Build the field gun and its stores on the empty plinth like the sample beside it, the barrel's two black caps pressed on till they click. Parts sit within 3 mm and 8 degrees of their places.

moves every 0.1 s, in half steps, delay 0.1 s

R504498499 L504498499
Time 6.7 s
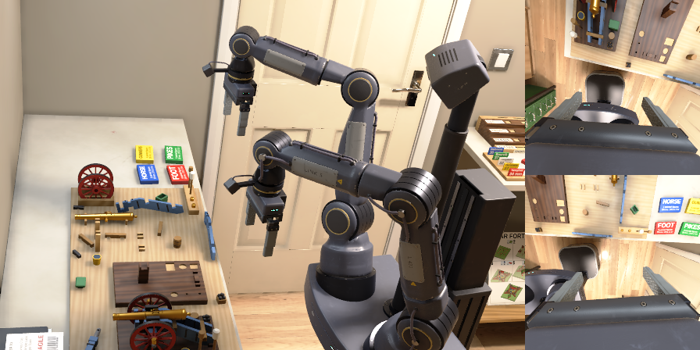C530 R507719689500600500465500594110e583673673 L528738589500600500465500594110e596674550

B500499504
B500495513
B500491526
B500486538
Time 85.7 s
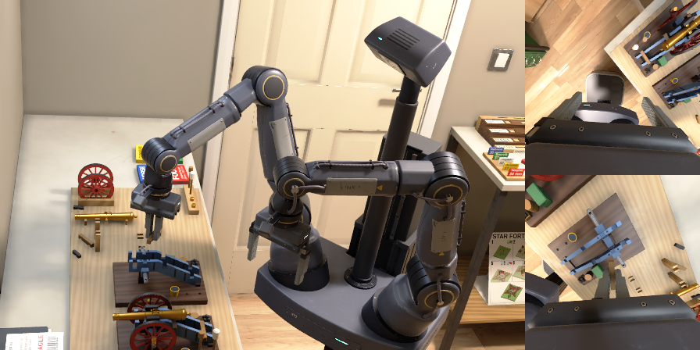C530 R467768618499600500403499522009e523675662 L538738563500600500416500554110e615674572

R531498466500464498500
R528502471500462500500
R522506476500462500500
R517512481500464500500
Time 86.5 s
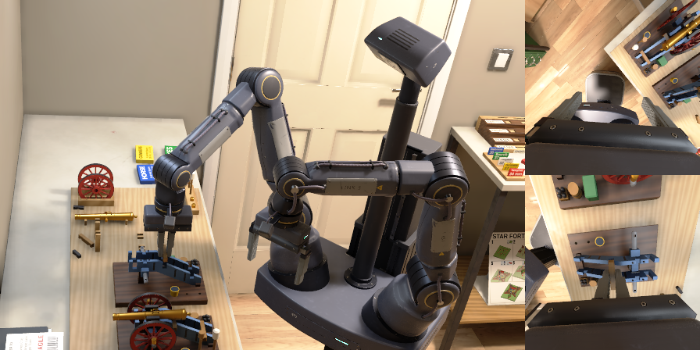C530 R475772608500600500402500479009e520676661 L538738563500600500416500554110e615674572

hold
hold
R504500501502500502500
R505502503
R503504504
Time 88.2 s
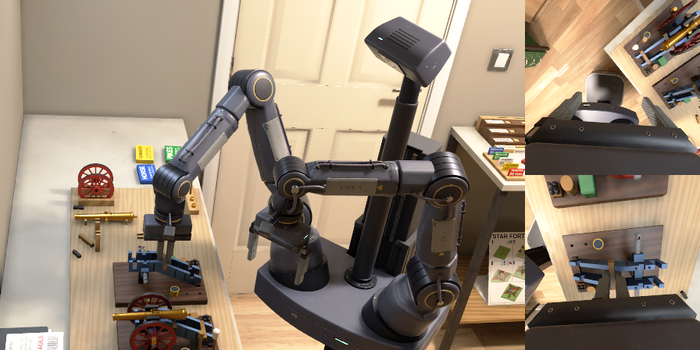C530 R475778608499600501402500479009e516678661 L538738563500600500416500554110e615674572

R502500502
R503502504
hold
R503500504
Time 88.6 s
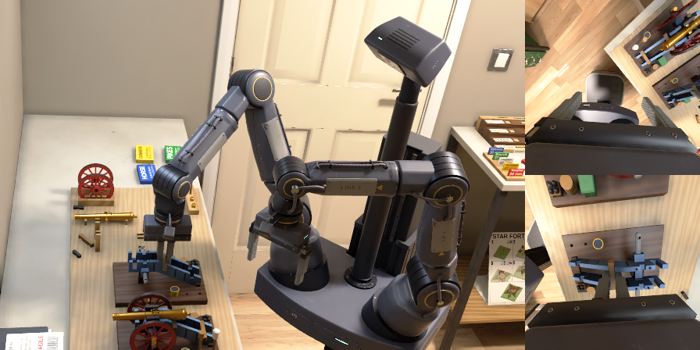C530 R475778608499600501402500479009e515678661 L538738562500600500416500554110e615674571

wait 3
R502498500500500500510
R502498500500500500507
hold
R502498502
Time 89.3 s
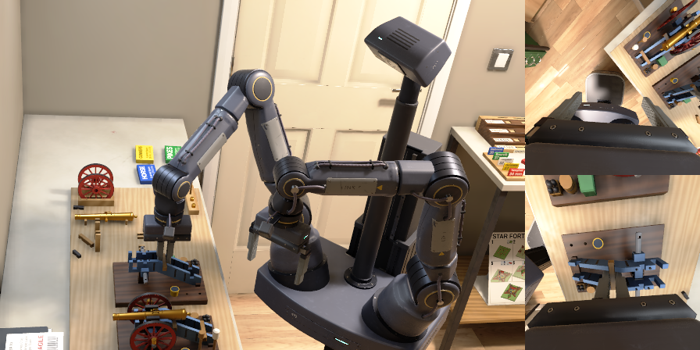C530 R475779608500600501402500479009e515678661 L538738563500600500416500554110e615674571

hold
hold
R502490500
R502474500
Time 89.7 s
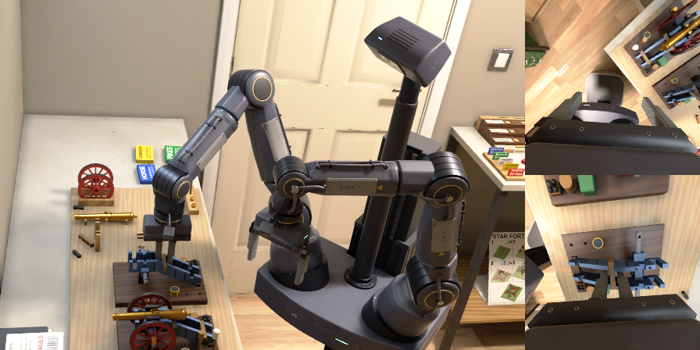C530 R475779608500600501402500479016e515678662 L538738563500600500416500554110e615674571

R505460505
R505456515500504500500
R504462538500506500508
R505474568500506500500
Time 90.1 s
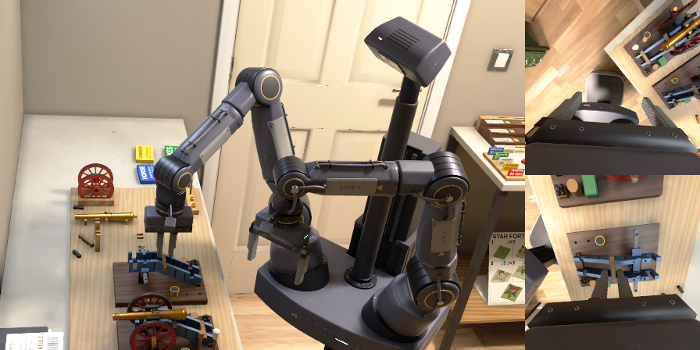C530 R475772610500600501402500480016e521676662 L538738563500600500416500554110e615674571

R507490588500508500500
R502504595500508500500
R497516594500506500500
R493524594500504500500
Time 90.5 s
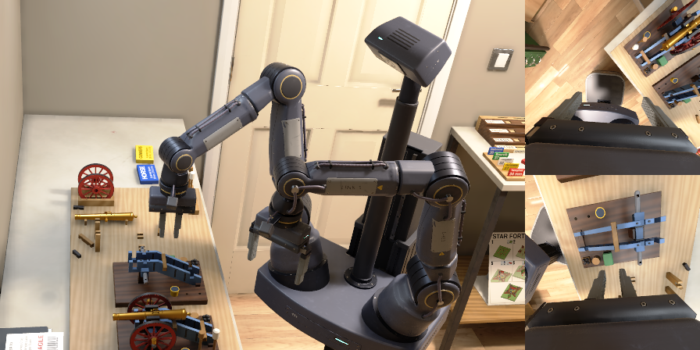C530 R475769627500600500401500485024e534672661 L538738563500600500416500554110e615674572

R491528593500506500500
R488532589502506500500
R484536586502506500500
R481536582500506502500
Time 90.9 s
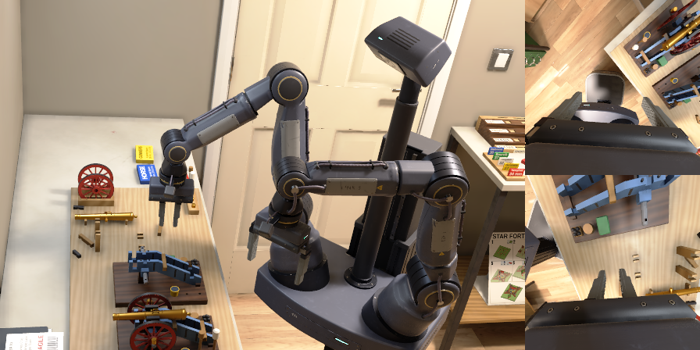C530 R473776646500600500401500489024e535672660 L538738563500600500416500554110e615674571

R480538576500506502500
R482536564500506500500
R487532545
R493528530502504502500
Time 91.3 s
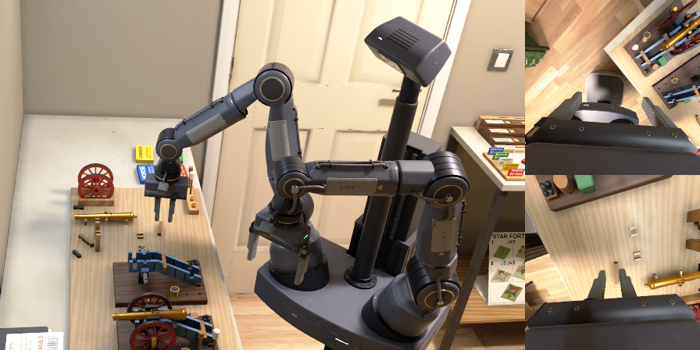C530 R468784662500600500400500494024e527674662 L538738563500600500416500554110e615674571

R498520514
R501508506500502500500
hold
hold
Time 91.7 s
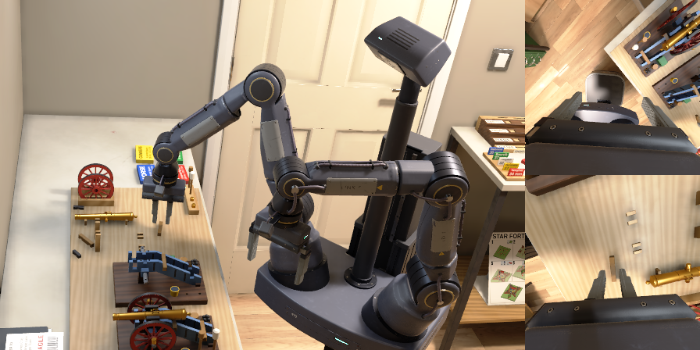C530 R467789666500600500400500496024e523675663 L538738563500600500416500554110e615674571

R502498500
R502506500
R502520500
R502528500
R502522500
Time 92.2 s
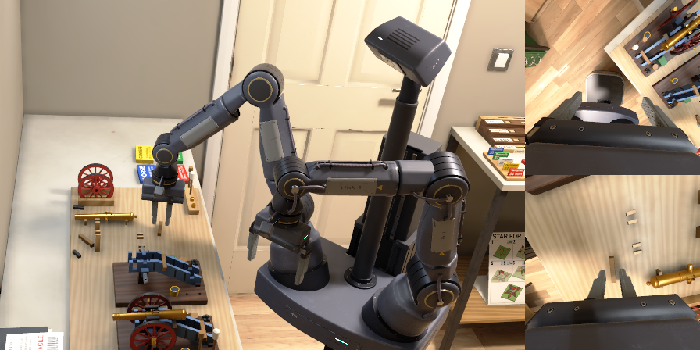C530 R467791666500600500400500496024e522676663 L538738563500600500416500554110e615674571

R502512500
hold
R502500502
R502498502500500502476
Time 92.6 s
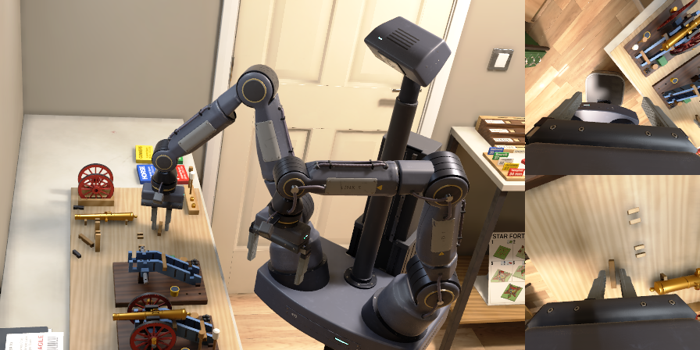C530 R467794666500600500400500496024e519677664 L538738563500600500416500554110e615674571

hold
R502498500
hold
hold
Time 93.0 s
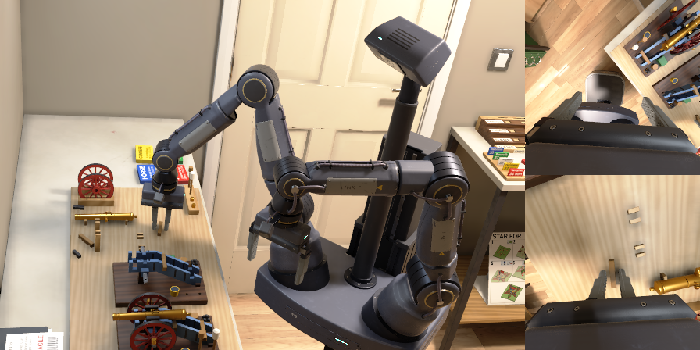C530 R467794666500600500400500496014e519677664 L538738563500600500416500554110e615674571

hold
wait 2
R501478494500498500500
R499458484
R495444458500496500500
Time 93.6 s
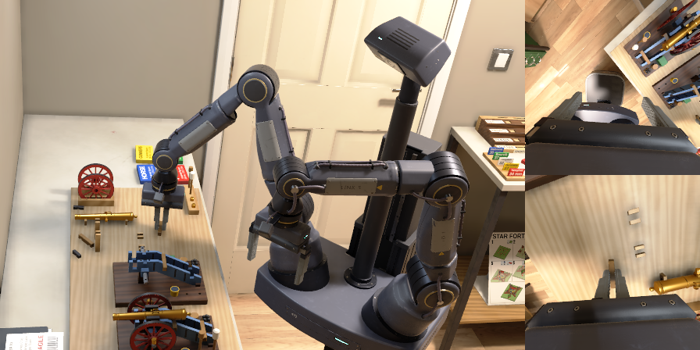C530 R466793666500600500400500495009e520677664 L537738563500600500416500554110e615674571

R493438432500492500500
R490440415500492500500
R489444407500494500500
R488450403500494498500
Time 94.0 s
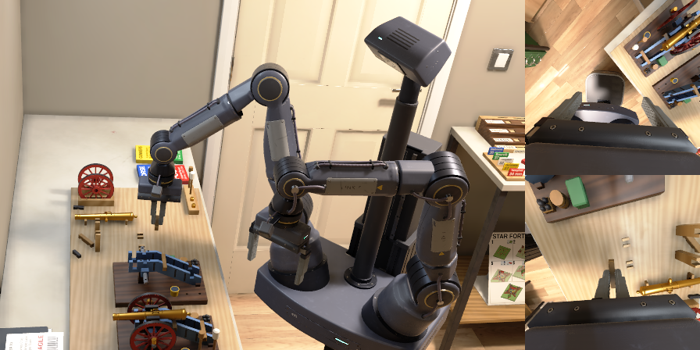C530 R464781653499600501400499491009e527674662 L538738562500600500416500554110e615674571

R486454401498494500500
R485458399498494500500
R488464401500494500500
R487468399500494500500
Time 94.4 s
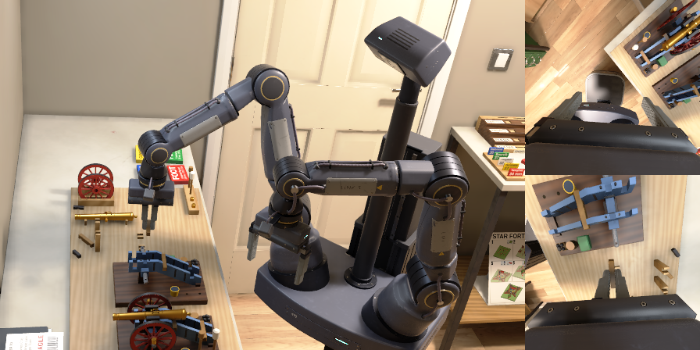C530 R461771631500600500401500487009e523675662 L537738563500600500416500554110e615674571

R488476401498492500500e444524493
R490490413498492500500
R492502428500494500500
R497514456500496500500
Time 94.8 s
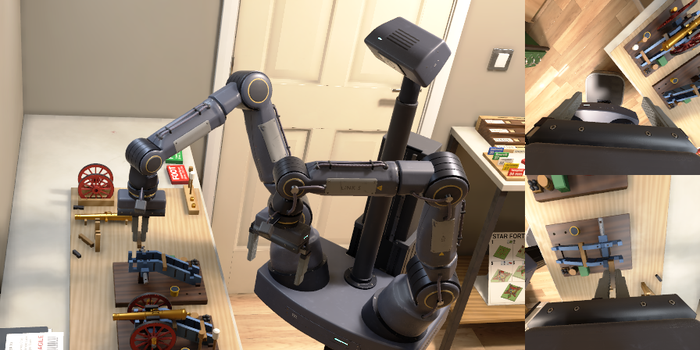C530 R458766611500600501402500481009e512680660 L538738562500600500416500554110e615675571

R499522482
R502516498
hold
hold
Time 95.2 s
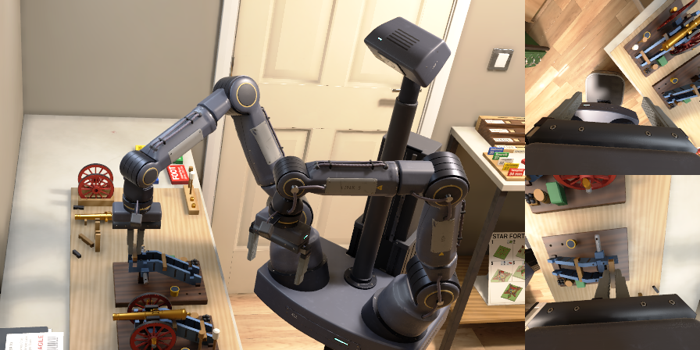C530 R457770604500600501402500480009e507683658 L538738563500600500416500554110e615675572

hold
R502500500500498502500
R502504502
R504506501
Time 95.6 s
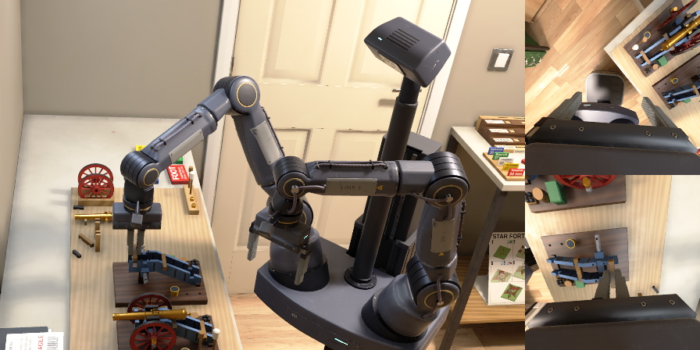C530 R457770604500600501402500479009e507683658 L538738563500600500416500554110e615675572

R502506502
R502508502
R502512502
R504516499
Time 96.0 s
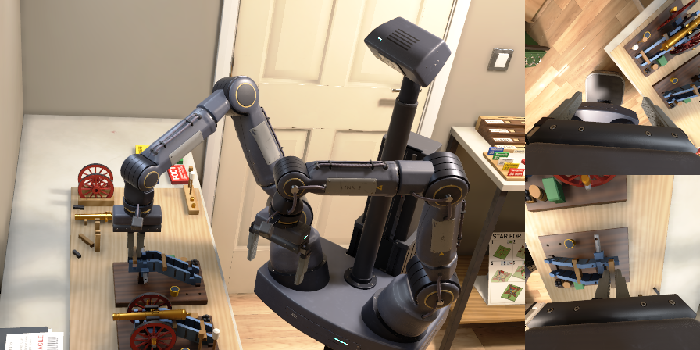C530 R457772605499600501402500479009e506683658 L538738563500600500416500554110e615675572

R504518499
R504516499
R502510500
R502504498
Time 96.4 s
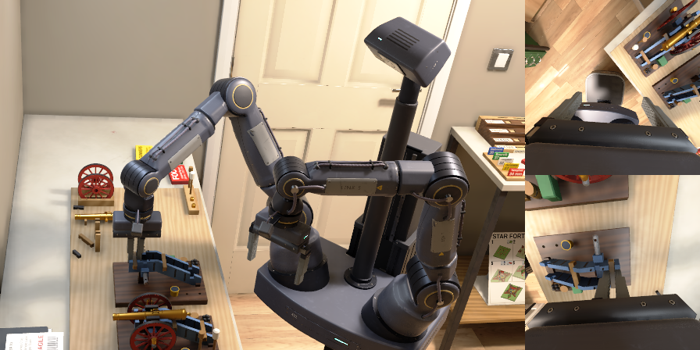C530 R458776604500600501402500479009e505684658 L538738563500600500416500554110e615675572

R504502497
R503500495
R505500495
R504500497
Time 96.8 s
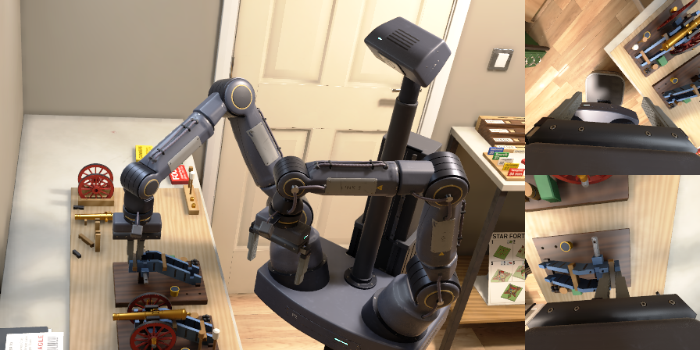C530 R458777604499600501402500479009e504684657 L538738563500600500416500554110e615675572

R502500500
R502500502
R502500502
R502500502
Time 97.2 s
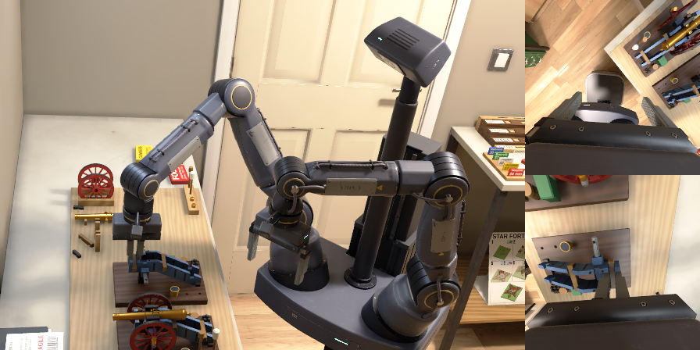C530 R458777604499600501402500479009e504684657 L538738562500600500416500554110e615675571

hold
hold
hold
R502498502500500500510
R502498502500500500507
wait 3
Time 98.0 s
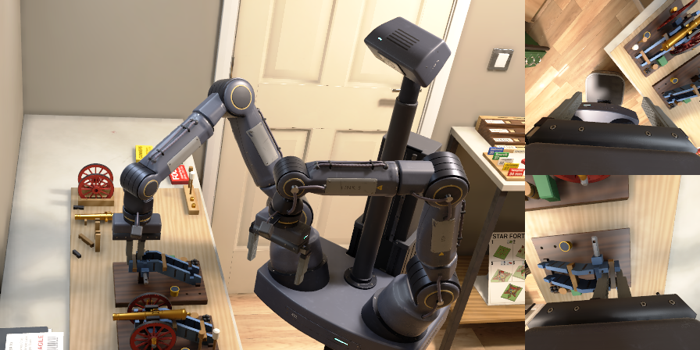C530 R458777604500600501402500479019e504684657 L538738563500600500416500554110e615675571

hold
R502486502500498500500
R502464502500496500500
R490444514498490500500
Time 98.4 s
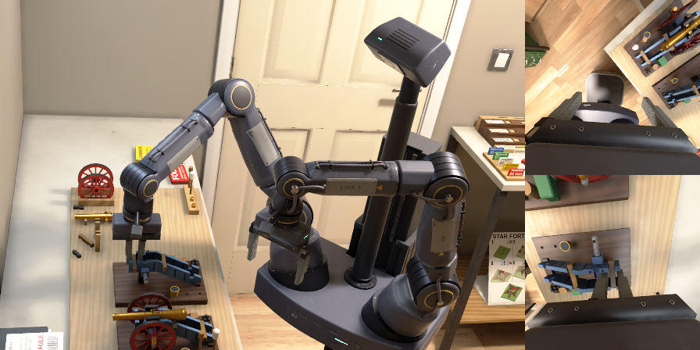C530 R457777604500600501402500478016e504684657 L537738563500600500416500554110e615675572

R473434531498478500500
R456450550500470500503
R442472564500468500500
R435496572500470500500
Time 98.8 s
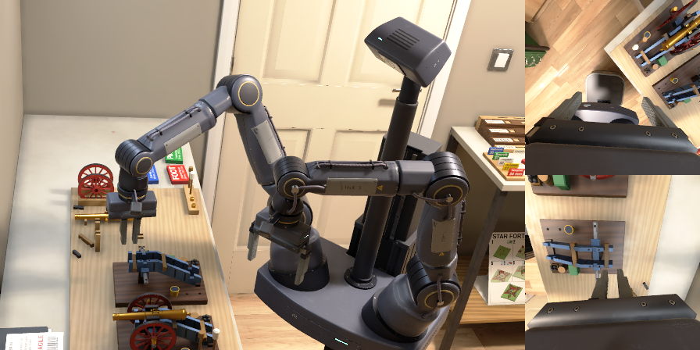C530 R451765610499600500407500464016e508682660 L538738563500600500416500554110e615675572

R431514574500472500500
R433526574500474500500e463530518
R437536571500476502500e459534521
R440544567500476502500
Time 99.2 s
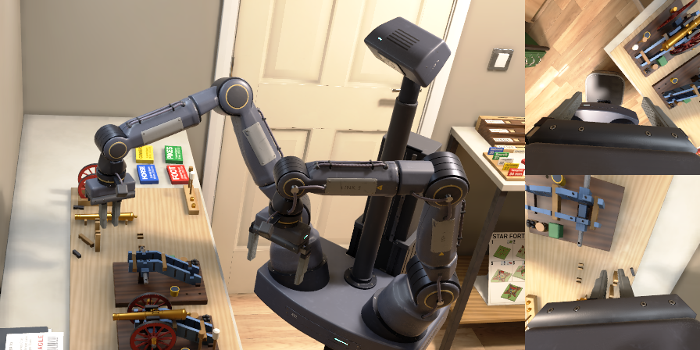C530 R436767626500600500416500445019e502686663 L537738563500600500416500554110e615675571

R445552562500474502500
R454556552500476502500
R466556538500476500500
R478554526502482500500
